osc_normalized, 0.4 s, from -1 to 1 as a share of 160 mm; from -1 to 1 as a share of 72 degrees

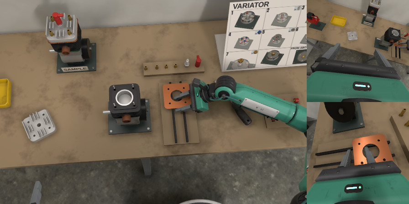R 603 -224 21, 38 66 -64, 87 -50 0, 43. L 545 351 363, 72 -29 -63, -38 -93 -1, 110. Base. Camera 305 87 1113, 31 -20 -93, -55 -83 -1

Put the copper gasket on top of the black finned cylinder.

[0.001, 0.000, -0.004, 0.000, 0.001, 0.007, 0.95, 0.000, 0.000, 0.000, 0.000, 0.000, 0.000, -1.00, 0.000, 0.000, 0.000]
